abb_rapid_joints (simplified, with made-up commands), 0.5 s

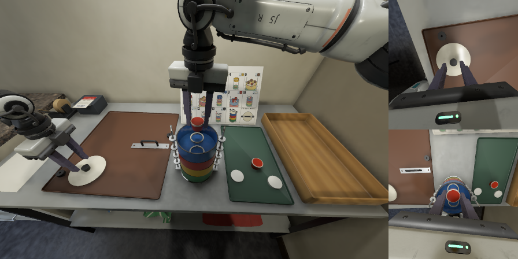R joints 110 12 -91 83 -71 95 -97, 452 -11 234, 0 0 -100, -20 -98 0, 43. L joints 110 78 -118 103 -87 81 -69, 409 434 68, 0 -1 -100, 100 -5 0, 42. Torso joints 380. Base. Head 0 45. Camera 151 0 501, 71 0 -71, 0 -100 0
T_ROB_R: MoveAbsJ [109.9,12.1,-91.2,82.7,-71.1,95.5,-97.2], v10, fine, tool0;
T_ROB_R: g_MoveTo 42.7;
T_ROB_L: MoveAbsJ [109.9,77.6,-118.0,103.3,-87.4,80.7,-68.7], v10, fine, tool0;
T_ROB_L: g_MoveTo 42.0;
Set_torso [379.6];
Set_base [0.0,0.0,0.0];
Set_head [-0.1,45.0];

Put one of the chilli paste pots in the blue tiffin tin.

T_ROB_R: MoveAbsJ [105.5,12.9,-93.7,86.4,-74.9,90.9,-95.5], v100, fine, tool0;
T_ROB_R: g_MoveTo 39.8;
T_ROB_L: MoveAbsJ [109.9,77.7,-118.0,103.4,-87.4,80.7,-68.7], v10, fine, tool0;
